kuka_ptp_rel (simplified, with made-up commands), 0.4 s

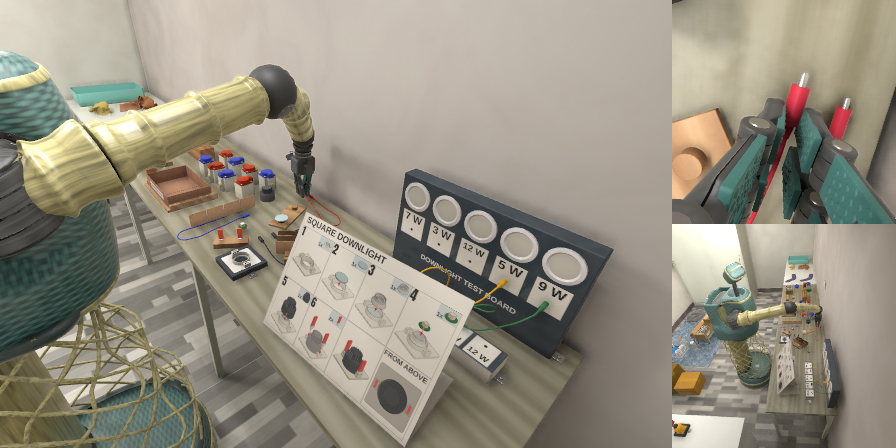R joints 103 -11 44 60 -48 -56 -35, 843 235 49, 1 4 -100, 100 -4 1, 11. Torso joints 681. Base. Camera 203 -853 685, 51 68 -53, 81 -58 4

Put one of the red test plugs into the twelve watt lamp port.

PTP_REL {A1 10.74, A2 1.78, A3 0.35, A4 8.31, A5 2.35, A6 4.57, A7 14.64}
GRIP(0.4)
SET_torso({t1 -0.9})
